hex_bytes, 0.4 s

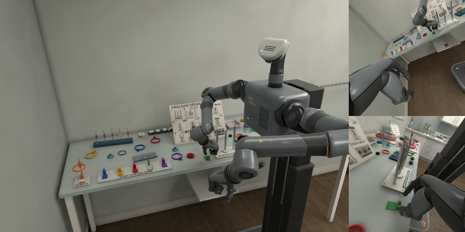R 180 844 1351, -10 95 29, 99 6 15, 16, tips 17 24 124, 26 69 125, 6 44 75, -13 41 66. L 149 648 744, 1 100 0, 61 -1 -80, 16, tips 17 -23 124, 25 -68 124, 6 -43 75, -13 -40 67. Base. Camera 1754, -2 40 92, 100 4 0

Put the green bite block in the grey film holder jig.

7F07FE89F800800800D39800800800800800800800800800800800800800800800800800800D51800800800800800800800800800800800800800800800
